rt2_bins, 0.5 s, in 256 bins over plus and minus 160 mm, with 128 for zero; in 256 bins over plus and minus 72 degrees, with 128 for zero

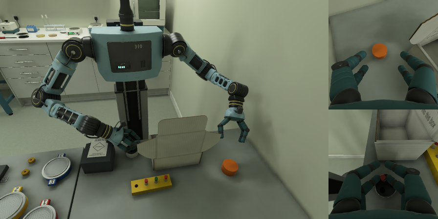R 357 -33 864, 6 79 -62, 100 -8 0, 8, tips 19 -14 130, 19 10 129, -19 13 130, -19 -14 131. L 487 381 931, 62 -34 -70, -49 -87 -1, 71, tips 19 44 131, 19 -44 131, -19 -44 131, -19 44 131. Base. Camera 900 -66 1469, -76 24 -60, 27 96 4

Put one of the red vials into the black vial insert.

0 128 128 139 128 128 128 213 128 129 128 128 128 128 128 132 129 128 127 128 128 128 128 128 128 128 92 128 128 128 128 128 128 128 128 128 128 128 128 128 128 128
